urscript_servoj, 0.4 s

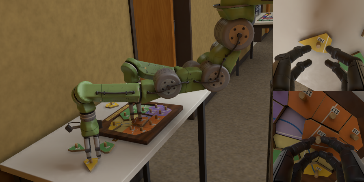R joints -31 28 23 58 127 139 42, 543 74 52, 0 0 -100, -42 91 0, 7, tips 18 -12 147, 18 11 147, -18 6 146, -18 -6 146. L joints 23 27 47 21 141 118 -124, 593 418 50, 0 -1 -100, 49 -87 0, 30, tips 18 23 146, 18 -24 146, -18 -23 146, -18 23 147. Torso joints 703. Base. Camera 11 1334 657, 36 -88 -32, -93 -35 -10
servoj([-0.5331, 0.4880, 0.3989, 1.0090, 2.2126, 2.4210, 0.7418]) # right
rq_move(240) # right
set_thumb([0.018, -0.012, 0.147]) # right
set_index([0.018, 0.011, 0.147]) # right
set_middle([-0.018, 0.006, 0.146]) # right
set_ring([-0.018, -0.006, 0.146]) # right
servoj([0.4068, 0.4751, 0.8255, 0.3719, 2.4522, 2.0586, -2.1571]) # left
rq_move(194) # left
set_thumb([0.018, 0.023, 0.146]) # left
set_index([0.018, -0.024, 0.146]) # left
set_middle([-0.018, -0.023, 0.146]) # left
set_ring([-0.018, 0.023, 0.147]) # left
set_torso([0.703])
set_base([0.000, 0.000, 0.0000])

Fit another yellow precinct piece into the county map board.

servoj([-0.5332, 0.4879, 0.3939, 1.0060, 2.2202, 2.4097, 0.7265]) # right
rq_move(255) # right
set_thumb([0.018, -0.004, 0.144]) # right
set_index([0.018, 0.000, 0.143]) # right
set_middle([-0.018, -0.002, 0.142]) # right
set_ring([-0.018, 0.002, 0.142]) # right
servoj([0.4078, 0.4773, 0.7772, 0.3840, 2.4800, 2.0082, -2.1306]) # left
rq_move(215) # left
set_thumb([0.018, 0.017, 0.146]) # left
set_index([0.018, -0.018, 0.146]) # left
set_middle([-0.018, -0.015, 0.146]) # left
set_ring([-0.018, 0.016, 0.147]) # left
set_base([0.000, 0.000, 0.0003])
